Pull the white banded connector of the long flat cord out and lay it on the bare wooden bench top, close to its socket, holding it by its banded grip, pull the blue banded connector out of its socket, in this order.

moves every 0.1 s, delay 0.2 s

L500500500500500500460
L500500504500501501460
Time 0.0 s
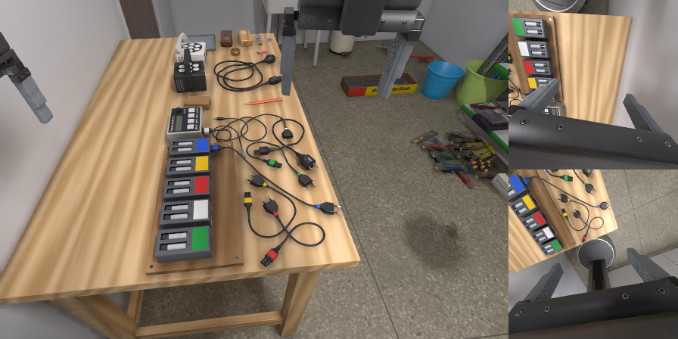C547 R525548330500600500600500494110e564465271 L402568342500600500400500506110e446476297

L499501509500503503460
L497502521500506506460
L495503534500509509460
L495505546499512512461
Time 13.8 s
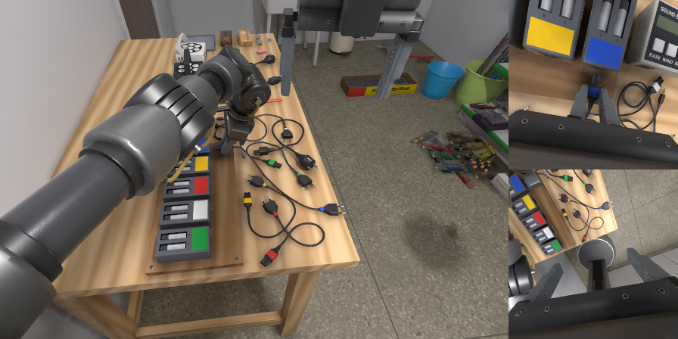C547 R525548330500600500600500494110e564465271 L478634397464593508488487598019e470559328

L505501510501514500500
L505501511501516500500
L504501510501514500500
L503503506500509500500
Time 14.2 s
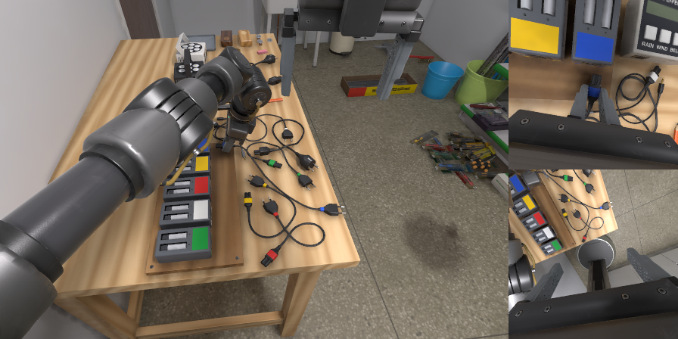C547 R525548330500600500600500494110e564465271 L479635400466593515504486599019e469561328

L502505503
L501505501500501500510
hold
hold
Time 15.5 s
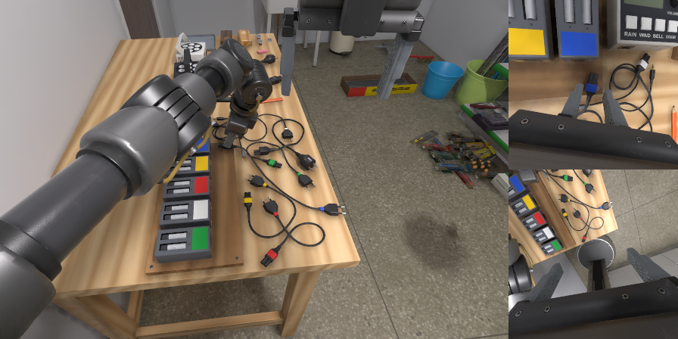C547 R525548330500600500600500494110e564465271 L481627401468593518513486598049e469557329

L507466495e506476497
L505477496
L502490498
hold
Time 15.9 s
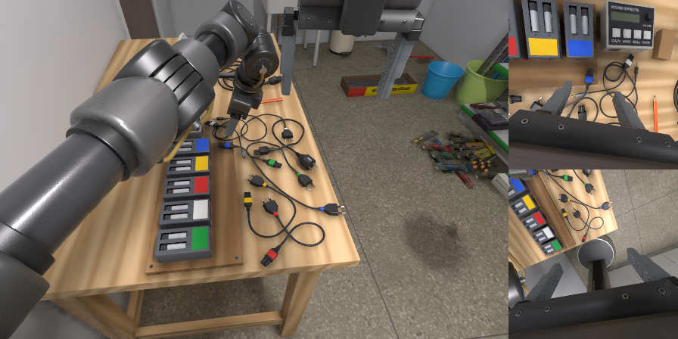C547 R525548330500600500600500494110e564465271 L484613400468593518513486598070e471547328

hold
hold
hold
hold
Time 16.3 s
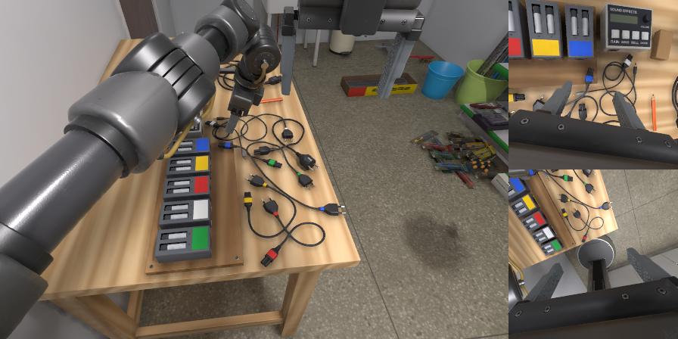C547 R525548330500600500600500494110e564465271 L484612400468593518513486598070e472546328

hold
hold
hold
hold
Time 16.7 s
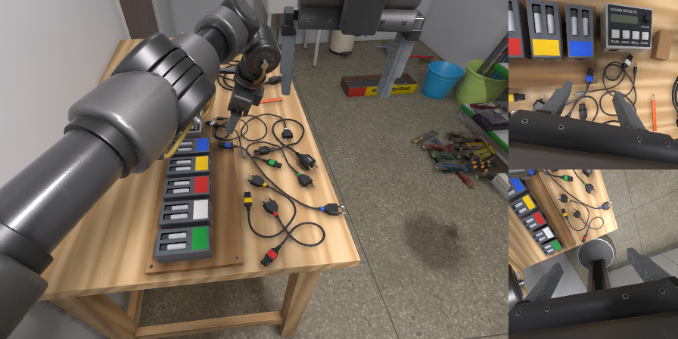C547 R525548330500600500600500494110e564465271 L484612400468593518513486598070e472546328

hold
hold
hold
hold
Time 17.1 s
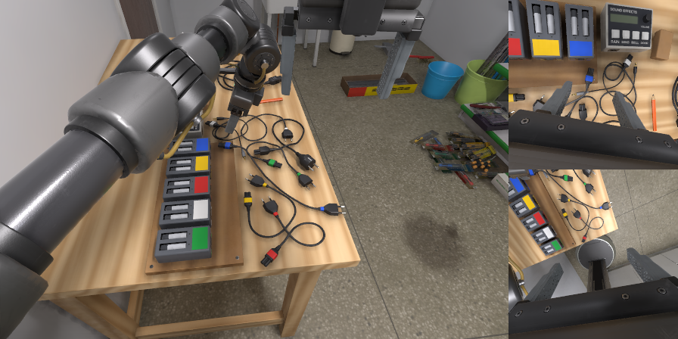C547 R525548330500600500600500494110e564465271 L484612400468593517513486598070e472546328

done
